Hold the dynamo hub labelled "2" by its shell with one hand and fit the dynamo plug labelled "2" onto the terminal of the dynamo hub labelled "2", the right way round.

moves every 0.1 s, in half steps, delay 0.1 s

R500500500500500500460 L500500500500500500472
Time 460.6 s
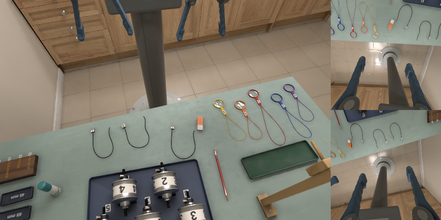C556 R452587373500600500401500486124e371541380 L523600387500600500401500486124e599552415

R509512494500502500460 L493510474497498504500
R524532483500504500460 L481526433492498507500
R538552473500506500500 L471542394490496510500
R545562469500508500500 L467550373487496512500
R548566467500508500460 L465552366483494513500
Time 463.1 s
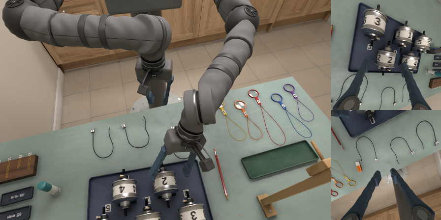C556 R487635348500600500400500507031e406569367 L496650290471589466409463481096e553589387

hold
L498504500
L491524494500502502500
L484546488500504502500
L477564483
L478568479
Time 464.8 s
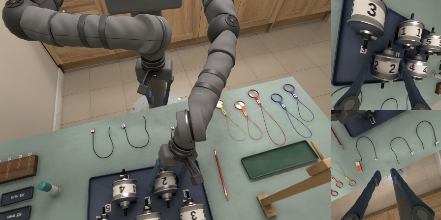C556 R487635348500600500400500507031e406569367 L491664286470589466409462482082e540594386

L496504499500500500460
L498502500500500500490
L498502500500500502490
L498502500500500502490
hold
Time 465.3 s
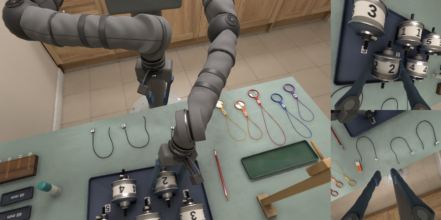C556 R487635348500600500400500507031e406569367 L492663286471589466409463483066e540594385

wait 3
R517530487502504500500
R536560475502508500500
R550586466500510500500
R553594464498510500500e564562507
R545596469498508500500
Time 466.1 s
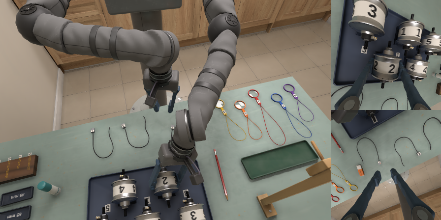C556 R492642345500600501400500510031e411573367 L492663286471589466409463483066e540594385

R536596475498506500500
R525596481
R515592489
R508568493
R503538496
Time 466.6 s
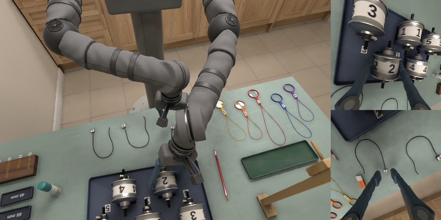C556 R499662340499600501401499514031e421585369 L492663286471589466409463483066e540594385

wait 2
R500502500
hold
R500502500500500500494
R502514502
R501526504
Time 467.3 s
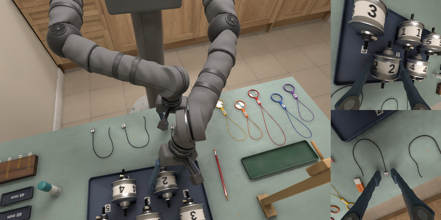C556 R499666340500600500401500514031e422588370 L492663286471589466409463483066e540594385

R501532504
R500528502
R500520500
R500514500
hold
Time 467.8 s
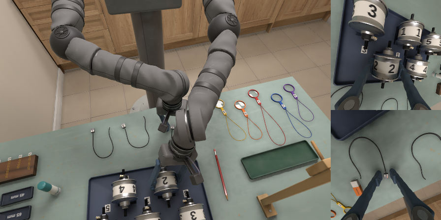C556 R499670340500600500401500514025e423590370 L492663286471589466409463483066e540594385

hold
R500504502500500500476
hold
hold
hold
hold
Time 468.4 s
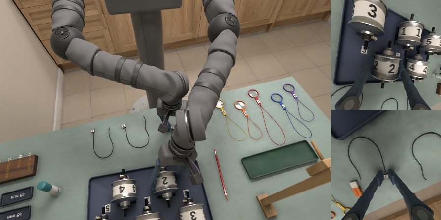C556 R499671340500600500401500514013e423591371 L492663286471589466409463483066e540594385

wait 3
R500462500e495484495 L498464500
R500422500e490460490 L498428500
R500386498e487438485 L498394500502498502500
R498372498498498500500 L498382508503498505500
R491370494492496500500 L496392518508496510500
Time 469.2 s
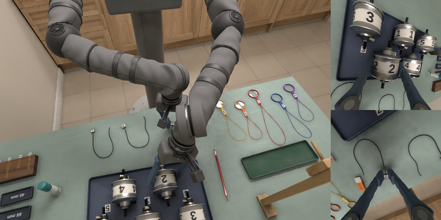C556 R499664340500600499401500514013e421586369 L491658286470589466409463482066e543591385

R486370489482492498500 L493404531515494515500
R477370483470488498500 L488422547524492523500
R467372475458482497500e436420493 L485436560528490530500e539494508
R461372471447478497500 L483448570533488536500
R458372469442476496500 L482452576537486538500
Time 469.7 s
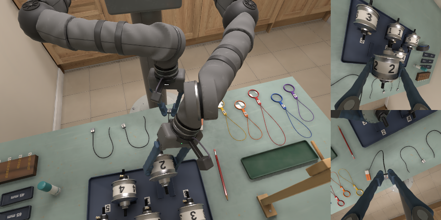C556 R496636338502599484400503507013e413569367 L489638292461589474415455474066e550583385

R456372466440476496500 L480456577538484541500
R456372466440476496500 L479456579538484541500
R456372466440476496500 L482456578538484541500
R458378467440476496500e419426526 L482456578538486541500
R467402464448478495500e430444524 L482454578538486541500
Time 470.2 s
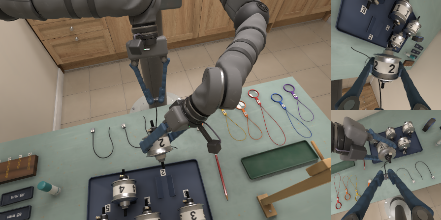C556 R488613332510586450401505490013e396553369 L486630306443581489430444454066e560588389

R477434463460482498500 L482458574536486540500
R491478457474490499500e474486509 L488468555526490530500
R502512453e496496501
R507534455494498499500e507508495 L497490514507498508500
R508540463 L499496504
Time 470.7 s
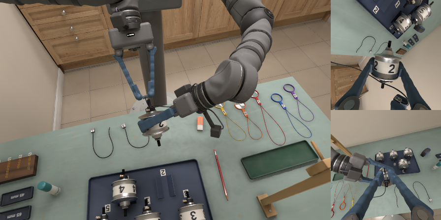C556 R483599323519567428403502477013e387546372 L483622320424565500450442435066e568596394

R506536481
R503528496
R501516504
R499508506
hold
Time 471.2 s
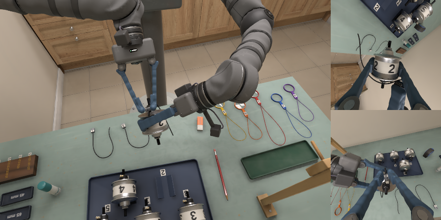C556 R484605319519566428403502476013e388549371 L483622321424564500451443434066e568596394

hold
hold
R500500500
hold
hold
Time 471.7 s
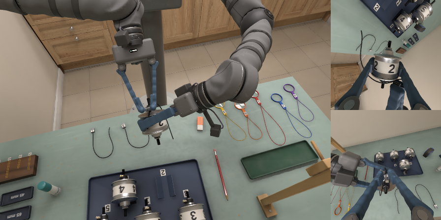C556 R483605319519566428403502476013e388549371 L483622321424565500451443434066e568596394

hold
hold
hold
hold
hold
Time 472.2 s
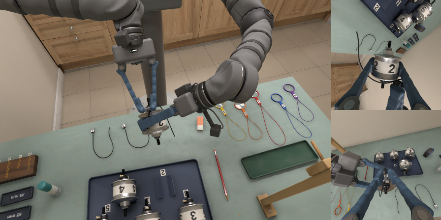C556 R483605319519566428403502476013e388549371 L483622321424565500451443434066e568596394

hold
hold
hold
hold
hold
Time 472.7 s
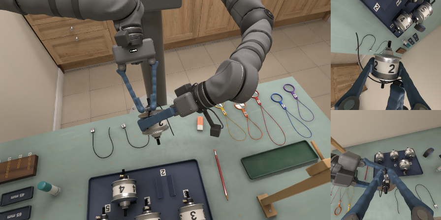C556 R483605319519566428403502476013e388549371 L483622321424565500451443434066e568596394

hold
hold
hold
hold
hold
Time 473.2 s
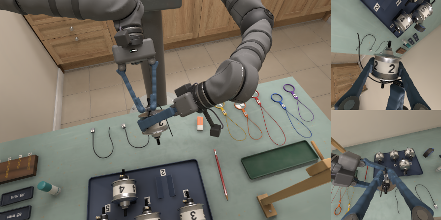C556 R483605319519566428403502476013e388549371 L483622321424565500451443434066e568596394

hold
hold
hold
hold
hold
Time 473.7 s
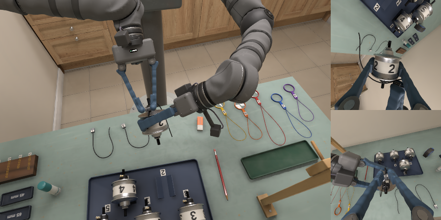C556 R483605319519566428403502476013e388549371 L483622321424565500451443434066e568596394

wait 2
R500504500498498502500
R502506502
R501510504498498502500
R498510508
R498510508
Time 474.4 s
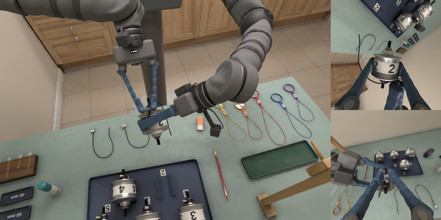C556 R484606319520566427403502475013e388550371 L483622321424565500451443434066e568596394

R498510508
L500496500
R499506506
hold
hold
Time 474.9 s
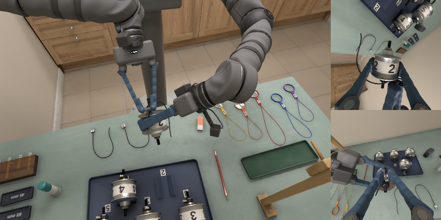C556 R483607320520565427403501475013e388550371 L483622321424565500451442435066e568596394

hold
hold
hold
hold
hold
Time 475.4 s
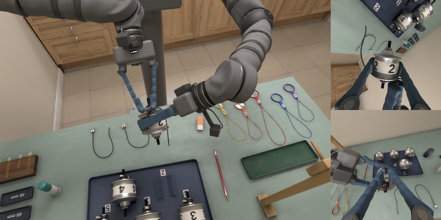C556 R483607320520565427403501475013e388550371 L483622321424565500451442435066e568596394

R501508504 L500492498
R501510506e504492501 L501488496502500502500
Re506486501 L501488496507506508500
R501510506 L498486498513512515500
Re506488501 L498484500518518522500
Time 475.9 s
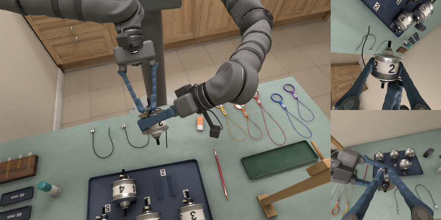C556 R483607320520565426403501475013e389549371 L483622321423563503451442435066e568596394

R499512506 L500484500519520525500
R500512508 L500482500521522527500
L498482500519520526500
L498480500516516522500
hold
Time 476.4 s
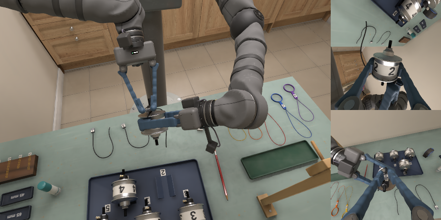C556 R483608320519565426403501476013e389547371 L482622321415549521450442435066e558593389

hold
hold
hold
hold
hold
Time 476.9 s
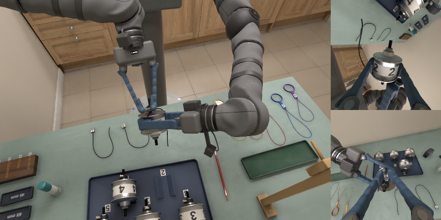C556 R483607320519564426403501476013e389547371 L482622321415546525450442435066e554591387

hold
hold
hold
hold
R498514508510508500500
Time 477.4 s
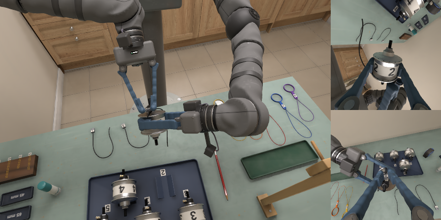C556 R483607320519564426403501476013e389547371 L482622321415546525450442435066e554591387

R498514508518518500500
R498516510518518500500 L501482496505502505500
R500518510515514499500 L499478494507502506500
R499520512511508498500 L499478494507504508500
R500518510509504498500 L499478496
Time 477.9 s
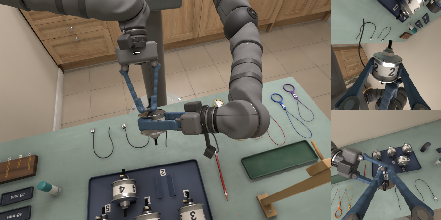C556 R483608320513569429401504485013e392546371 L482621321414544526450442435066e552590387

R499520512509502498500 L499478496
R499518512511502498500
hold
R500518510
R500516510 L500482498
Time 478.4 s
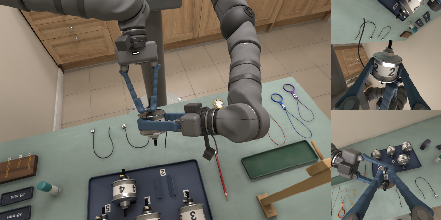C556 R483608320513571431401506487013e392546371 L482621321414543528450442436066e549589386

R500512508505498503500 L500484500
R501508506503496505500 L502490502
R502502502499494506500 L501494504
R500500500499494506500 L501498504
L501498504
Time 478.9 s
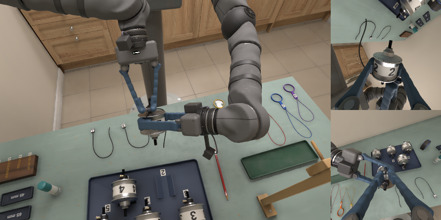C556 R483608321513572432401504485013e393546371 L482621321414542528451442435066e550589386

hold
R498500498498498502500
hold
hold
hold
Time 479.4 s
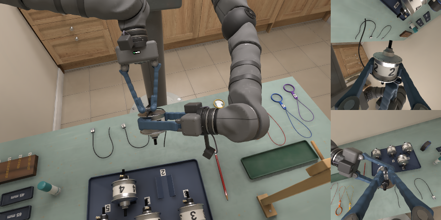C556 R483608321513572432401503483013e393546371 L482621322413542528451443434066e550590386

hold
R498500498500500500519
hold
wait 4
R499494504
R496476520
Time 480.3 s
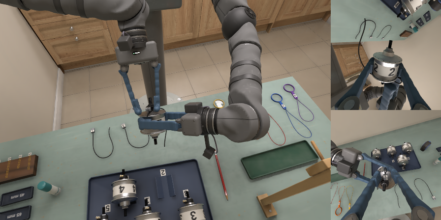C556 R483608320513572432401503483032e392546371 L482621322413542528451442434066e550590386

R492454537
R481430549
R472414553 L500498498498500498500
R459398551 L503506484486500487500
R449386549 L504516470470502475500
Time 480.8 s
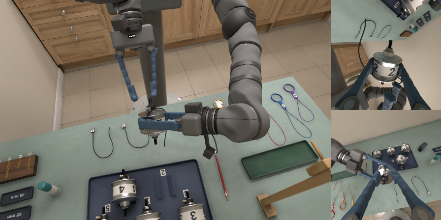C556 R481599327514571431401503483032e389539374 L482621322414542528451443434066e550590386

R443380545e442438545 L505522458458502465500
R446386544 L506526452453502460500
R461418531 L509524449451502459500
R478454518 L509524449451502459500
L509524449451502459500
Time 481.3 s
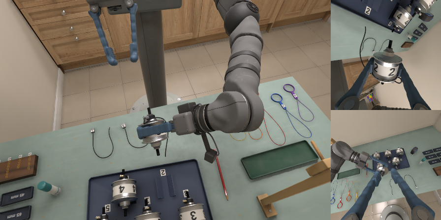C556 R472578335514571431401503483032e378527382 L483625315424563517439440448066e551585385

L509522449451502459500
L509522449451502459500
L509522449451502459500
L509528449455502462500e505508503
L510536451458502467500e498514502
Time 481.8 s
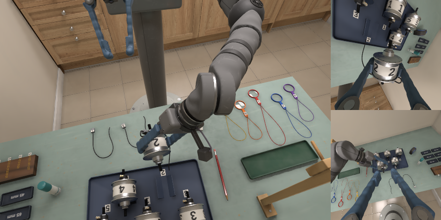C556 R470575337514572432401503483032e377526383 L484631305446584493421446469066e554583386

L514550452468502475500
L518564453477500481500
L520582453486500489500
L522594455
L523598458
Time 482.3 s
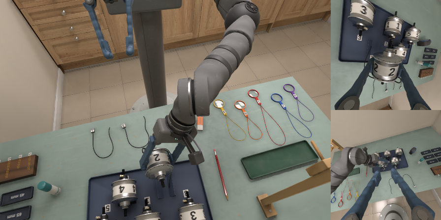C556 R470575337513572432401503483032e378526383 L487642294463589472411457482066e551587386

L522596462
L518576473
L511556486
L505534495
L502520498
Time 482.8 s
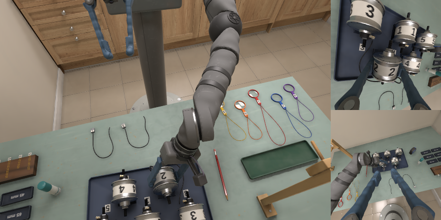C556 R470575337513572432401503483032e378526383 L491659287464588471411458483066e540592385

L500510500
hold
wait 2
L500504500500500500509
hold
hold
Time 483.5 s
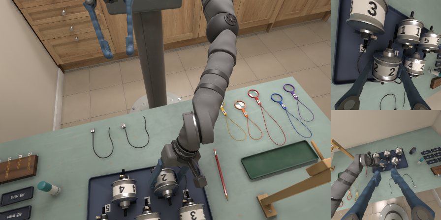C556 R470575337513572432401503483032e377526383 L491662287464588471411458483066e539593385

hold
hold
hold
L498504502500500500529
hold
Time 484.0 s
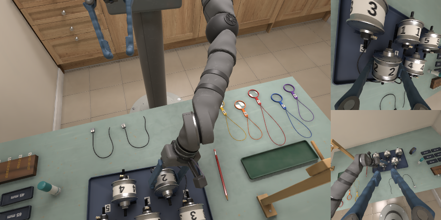C556 R470575337513572432401503483032e377526383 L491662287464589471411458483072e538593385

L500502500
R500498500
L509482506
L521448517
L535416528
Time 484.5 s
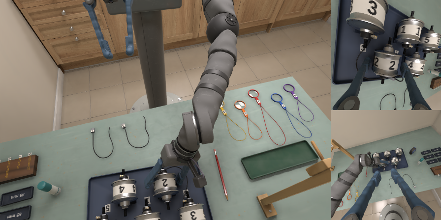C556 R470575337514572432401503483032e377526383 L491662287464589471411458483095e539593385

L542398535
L542400535e589468515
L536410532
L528432524
hold
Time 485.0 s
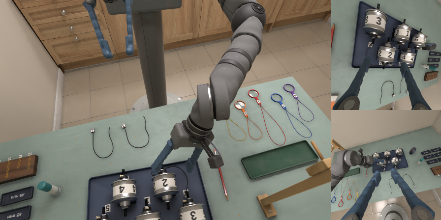C556 R470574337514572432401503483032e377526384 L499643293464588470411458483095e557588388

hold
L504494503
hold
hold
L500500500
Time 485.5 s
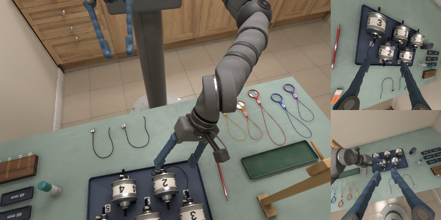C556 R470574337513572432401503483032e377526383 L500640294464588470411458483095e561586388

hold
hold
hold
hold
hold
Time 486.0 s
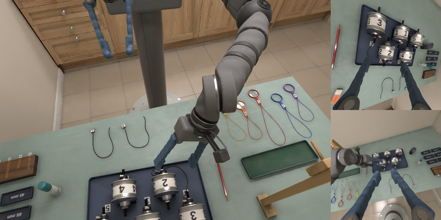C556 R470574337513572432401503483032e377526384 L500640294464589471411458483095e561586388

hold
hold
hold
hold
hold
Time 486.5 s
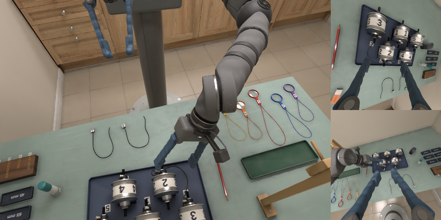C556 R470574337513572432401503483032e377526384 L500640294464589471411458483095e561586388

done
